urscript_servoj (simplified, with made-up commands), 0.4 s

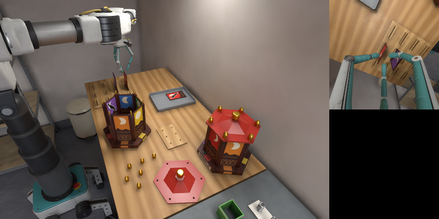R joints 87 -5 -96 58 -90 83 70, 540 190 148, 0 0 -100, -99 12 0, 32, tips 0 -22 200, 19 11 199, -19 11 199. Torso joints 442. Camera 254 -837 674, 38 68 -63, 88 -48 1
servoj([1.5153, -0.0818, -1.6821, 1.0043, -1.5701, 1.4457, 1.2136])
rq_move(208)
set_thumb([0.000, -0.022, 0.200])
set_index([0.019, 0.011, 0.199])
set_middle([-0.019, 0.011, 0.199])
set_torso([0.442])

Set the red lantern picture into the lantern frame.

servoj([1.4656, -0.0988, -1.7048, 0.9500, -1.5913, 1.4041, 1.1563])
rq_move(226)
set_thumb([0.000, -0.014, 0.200])
set_index([0.015, 0.008, 0.199])
set_middle([-0.014, 0.008, 0.199])
